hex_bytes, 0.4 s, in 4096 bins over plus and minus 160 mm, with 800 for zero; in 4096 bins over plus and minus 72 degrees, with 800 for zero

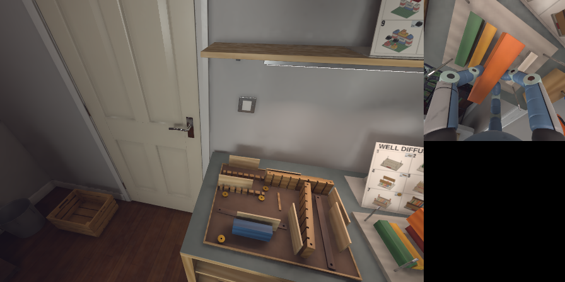R 748 556 261, 0 100 0, 99 1 -14, 28, tips 0 -29 147, 13 12 144, -14 12 144. Base. Camera 1574, 0 60 80, 100 0 0

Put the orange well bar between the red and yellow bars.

80880291B80E7FE800E88800800800800800800800800800800800800
